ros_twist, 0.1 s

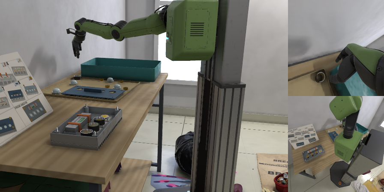R 524 -722 159, 0 0 -100, 24 -97 0, 32, tips 15 14 125, 15 79 125, 7 43 74, -10 40 66. Base. Camera 486 1227 461, -19 -94 -28, -98 20 2

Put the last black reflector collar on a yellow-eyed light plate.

twist: {linear: {x: -0.002, y: 0.008, z: -0.104}, angular: {x: 0.00, y: 0.00, z: 0.00}}
gripper: {position: 0.032}
thumb: {thumb_x: 0.000, thumb_y: 0.000, thumb_z: 0.000}
index: {index_x: 0.000, index_y: 0.000, index_z: 0.000}
middle: {middle_x: 0.000, middle_y: 0.000, middle_z: 0.000}
ring: {ring_x: 0.000, ring_y: 0.000, ring_z: 0.000}
cmd_vel: {linear: {x: 0.000, y: 0.000}, angular: {z: 0.00}}
